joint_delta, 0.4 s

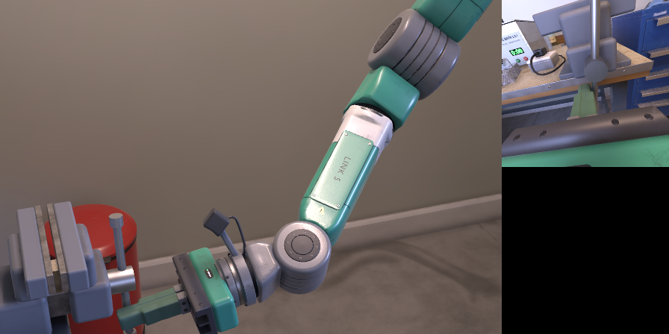R joints 1 38 -67 42 -65 -43 117, 690 218 886, 99 1 -16, 1 -100 0, 0. Torso joints 372. Camera 783 946 1512, -28 -82 -50, -95 32 1

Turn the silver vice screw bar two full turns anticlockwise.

R683452449663525544383501 T499
